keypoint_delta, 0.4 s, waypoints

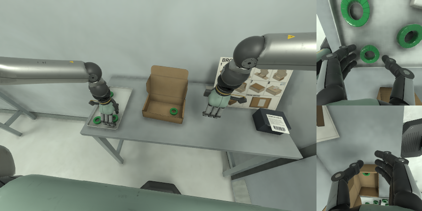R 246 462 347, 3 99 14, -24 14 -96, 27, tips 0 -23 145, 23 22 146, 0 21 146, -23 21 147. L -258 591 384, -1 100 0, 22 0 98, 63, tips 0 41 145, 23 -39 147, 0 -39 147, -23 -39 147. Base. Camera 618, 0 78 62, 100 0 0

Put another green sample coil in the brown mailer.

R499499500501500504500502496t500500500i500500500m500499499r500500500 L500506500498500495501500504t500497500i500504500m500504500r500504500 B500501500
